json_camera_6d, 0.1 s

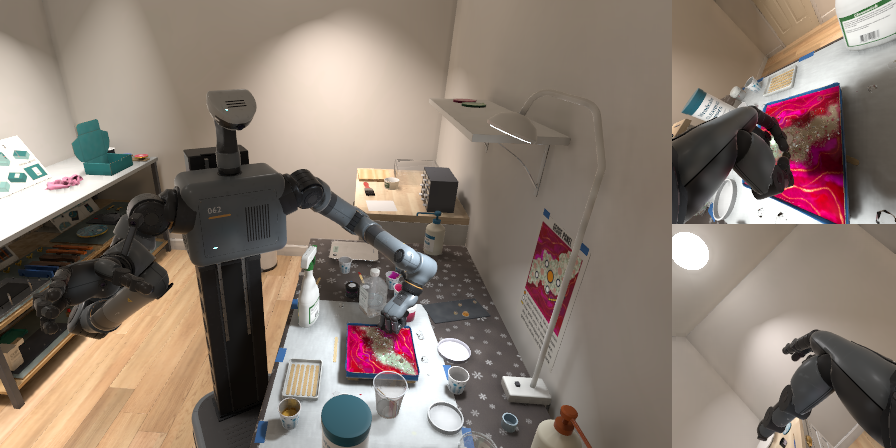R -333 101 554, 73 24 -64, -67 4 -74, 96, tips 17 -13 122, 29 106 123, 6 107 125, -18 107 121. L 180 332 1209, 7 93 37, 82 -27 51, 1, tips 17 -33 108, 25 -56 109, 6 -44 69, -13 -41 62. Base. Camera 881, 2 -91 -42
{"right": {"position": [-0.333, 0.101, 0.554], "rotation": [0.151, -0.971, -0.185, -0.668, 0.038, -0.743], "gripper": 0.096, "thumb": [0.017, -0.013, 0.122], "index": [0.029, 0.106, 0.123], "middle": [0.006, 0.107, 0.125], "ring": [-0.018, 0.107, 0.121]}, "left": {"position": [0.180, 0.332, 1.209], "rotation": [-0.572, -0.264, 0.777, 0.817, -0.270, 0.510], "gripper": 0.001, "thumb": [0.017, -0.033, 0.108], "index": [0.025, -0.056, 0.109], "middle": [0.006, -0.044, 0.069], "ring": [-0.013, -0.041, 0.062]}, "base": [0.000, 0.000, 0.000]}

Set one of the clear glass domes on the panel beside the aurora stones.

{"right": {"position": [-0.333, 0.101, 0.554], "rotation": [0.151, -0.971, -0.185, -0.668, 0.038, -0.743], "gripper": 0.096, "thumb": [0.017, -0.013, 0.122], "index": [0.029, 0.106, 0.124], "middle": [0.006, 0.107, 0.125], "ring": [-0.018, 0.107, 0.121]}, "left": {"position": [0.162, 0.347, 1.202], "rotation": [-0.560, -0.344, 0.754, 0.829, -0.237, 0.507], "gripper": 0.000, "thumb": [0.018, -0.035, 0.107], "index": [0.025, -0.053, 0.108], "middle": [0.006, -0.044, 0.070], "ring": [-0.013, -0.041, 0.062]}, "base": [0.000, 0.000, 0.000]}
